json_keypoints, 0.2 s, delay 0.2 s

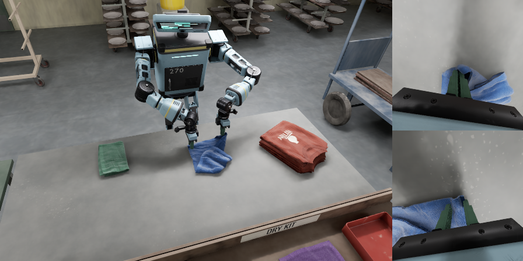R 526 -57 816, 4 1 -100, -100 -2 -4, 27. L 526 146 878, 10 0 -100, 100 1 10, 2. Base. Camera 1690 -373 2004, -72 21 -66, 26 96 3
{"right": {"points": [521.1, -58.5, 935.6, 549.7, -56.6, 816.8, 503.1, -57.3, 814.7]}, "left": {"points": [514.5, 145.7, 997.8, 536.9, 146.4, 879.4, 514.9, 146.1, 877.3]}, "base": [0.0, 0.0, 0.000]}

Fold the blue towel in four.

{"right": {"points": [527.0, -58.4, 933.5, 550.8, -57.4, 814.5, 514.1, -58.0, 812.8]}, "left": {"points": [514.9, 145.8, 997.8, 536.2, 146.4, 879.3, 516.3, 146.2, 877.4]}}
